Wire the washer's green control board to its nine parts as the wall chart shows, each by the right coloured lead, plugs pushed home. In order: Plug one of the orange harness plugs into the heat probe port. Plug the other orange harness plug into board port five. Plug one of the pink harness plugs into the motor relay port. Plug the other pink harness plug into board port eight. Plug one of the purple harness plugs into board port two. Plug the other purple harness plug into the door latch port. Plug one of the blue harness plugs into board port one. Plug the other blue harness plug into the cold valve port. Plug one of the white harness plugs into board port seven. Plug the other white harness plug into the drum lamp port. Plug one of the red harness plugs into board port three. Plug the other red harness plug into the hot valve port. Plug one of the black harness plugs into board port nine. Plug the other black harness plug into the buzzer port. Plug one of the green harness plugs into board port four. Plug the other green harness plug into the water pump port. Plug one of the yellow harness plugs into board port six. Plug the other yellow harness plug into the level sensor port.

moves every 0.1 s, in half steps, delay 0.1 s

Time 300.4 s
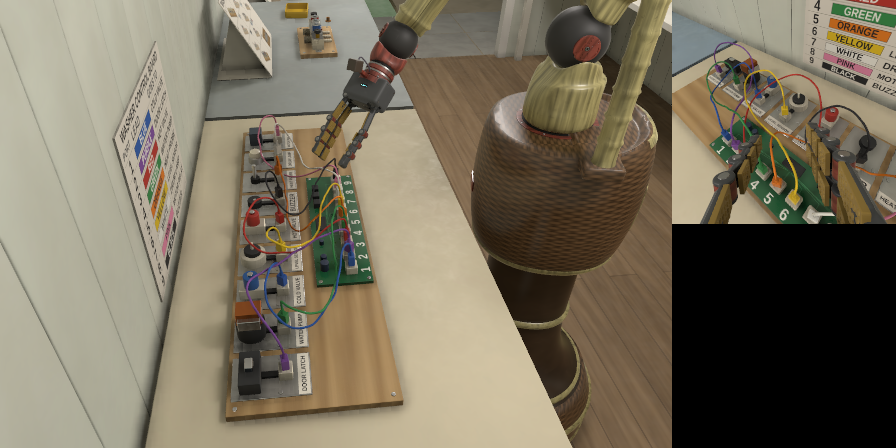C538 R501651506450565442425502567054e602525545

R581496598510508486500
R575502602512510486500
R569510606512510484500
R563512610512512484500
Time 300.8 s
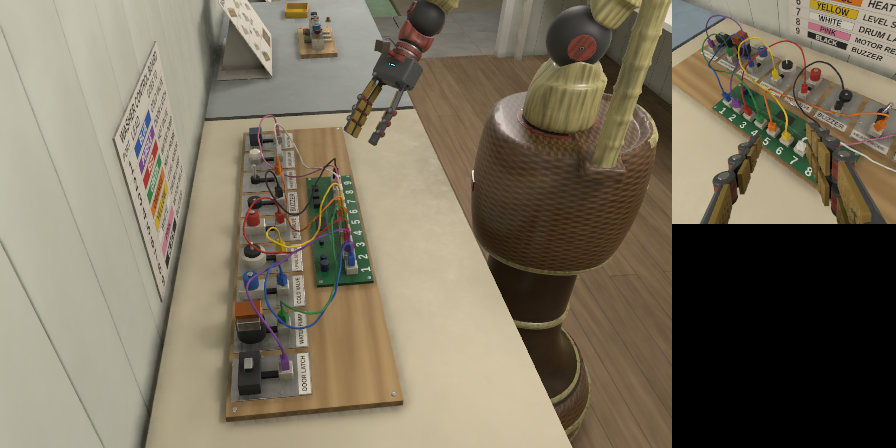C538 R519649529452573452431503573054e614517548

R557516614512512484500
R553516618512512484500e501488518
R547518619513514482500
R540518621515516482500
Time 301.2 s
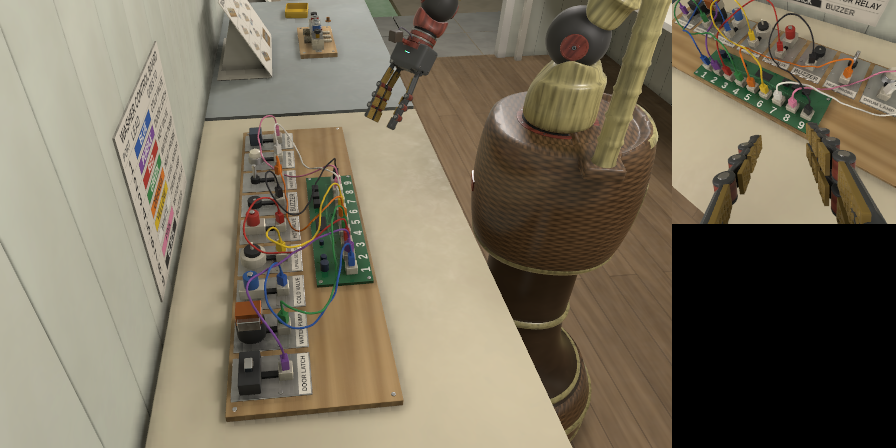C538 R530652550456580460437504578054e617513551

R534520623515516482500
R530520625515516480500
R526520627515516480500
R522518625515516482500
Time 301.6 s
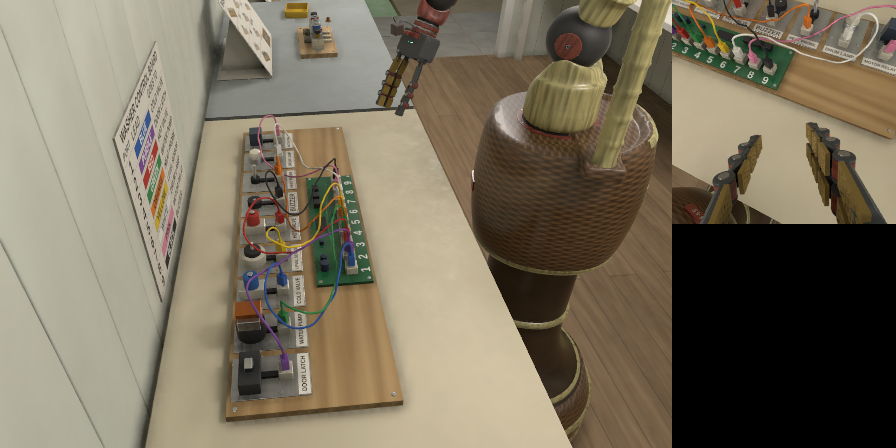C538 R538657579463589474448504585054e612511558

R519518617515516482500
R513514606512516484500
R509512590510514486500
R506508574510510490500
